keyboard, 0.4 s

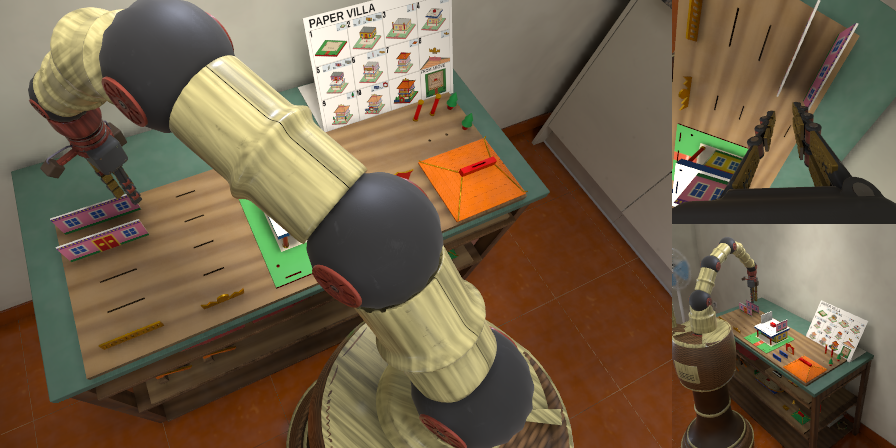R -386 813 499, 2 100 0, -78 1 62, 28. Base. Camera 984, 5 88 47, 100 -6 0

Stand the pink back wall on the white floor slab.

> a92 f28 s8 e21
